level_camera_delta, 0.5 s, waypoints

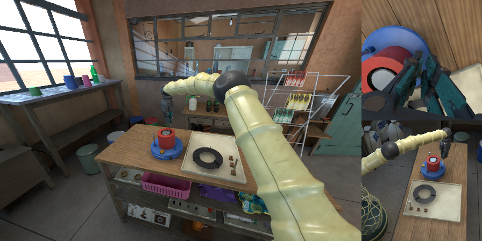R -89 404 812, 0 100 1, 82 -1 57, 9. Camera 1434, 0 44 90, 100 0 0

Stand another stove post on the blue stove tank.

R500520500500500500491
